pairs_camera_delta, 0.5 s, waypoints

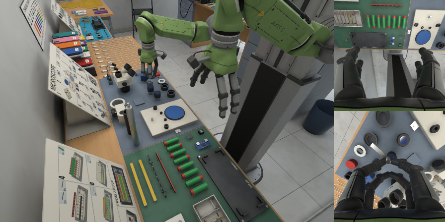R -87 -187 903, -1 71 71, -35 66 -66, 5, tips 18 -12 145, 18 9 145, -18 5 144, -18 -4 145. L 128 -46 499, 0 72 70, -42 -63 65, 126, tips 18 74 147, 18 -74 147, -18 -74 147, -18 74 147. Base. Camera 614, 0 -72 -70

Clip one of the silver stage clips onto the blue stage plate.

R: position x=+51 y=+147 z=-115 rotation rx=-0.6 ry=+0.2 rz=-0.2 grip=-5 thumb thumb_x=+0 thumb_y=+25 thumb_z=-15 index index_x=+0 index_y=-36 index_z=-25 middle middle_x=+0 middle_y=-34 middle_z=-25 ring ring_x=+0 ring_y=+34 ring_z=-25 | L: position x=+0 y=+0 z=+0 rotation rx=+0.0 ry=+0.0 rz=+0.0 | base forward=+0 left=+0 turn_left=+0.0
